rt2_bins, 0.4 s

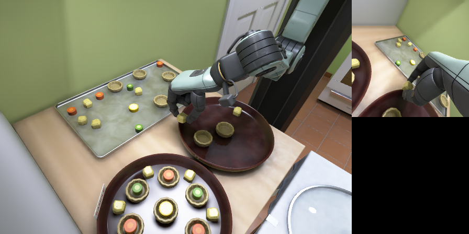R 627 -86 91, 1 -4 -100, 23 -97 4, 10, tips 19 35 149, 21 76 150, 8 53 80, -14 50 72. Base. Camera 969 167 511, -54 -44 -71, -68 73 7

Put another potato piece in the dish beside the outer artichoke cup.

0 129 193 121 129 127 155 255 128 128 128 128 128 128 128 128 128 128 128 128 128 128 128
